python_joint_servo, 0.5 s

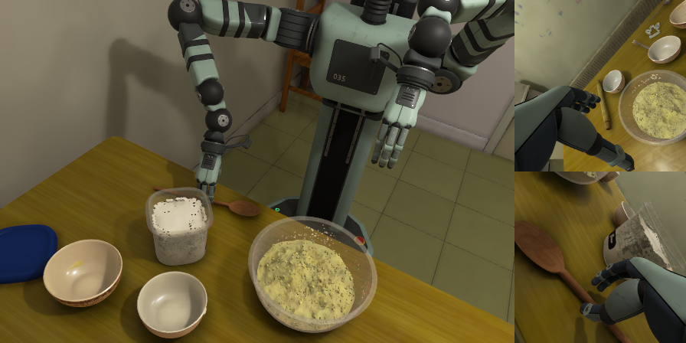R joints 109 58 40 119 24 30 -57, 472 -248 790, 1 0 -100, 98 20 1, 28, tips 13 19 105, 20 59 105, 6 60 105, -9 34 56. L joints 157 19 47 100 54 -22 -13, 519 126 1141, 0 0 -100, -100 0 0, 81, tips 13 10 103, 18 -89 104, 3 -89 105, -11 -90 102. Torso joints 689. Camera 1209 112 1605, -72 -23 -66, -39 92 10
right.servo_j([1.894, 1.016, 0.707, 2.072, 0.424, 0.531, -1.003])
right.gripper.move(0.028)
right.move_thumb(0.013, 0.019, 0.105)
right.move_index(0.020, 0.059, 0.105)
right.move_middle(0.006, 0.060, 0.105)
right.move_ring(-0.009, 0.034, 0.056)
left.servo_j([2.738, 0.340, 0.824, 1.752, 0.943, -0.386, -0.222])
left.gripper.move(0.081)
left.move_thumb(0.013, 0.010, 0.103)
left.move_index(0.018, -0.089, 0.104)
left.move_middle(0.003, -0.089, 0.105)
left.move_ring(-0.011, -0.090, 0.102)
torso.move(0.689)

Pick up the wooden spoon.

right.servo_j([1.836, 1.005, 0.734, 2.040, 0.409, 0.534, -1.022])
right.gripper.move(0.020)
right.move_thumb(0.013, 0.026, 0.103)
right.move_index(0.020, 0.055, 0.104)
right.move_middle(0.005, 0.056, 0.104)
right.move_ring(-0.009, 0.034, 0.055)
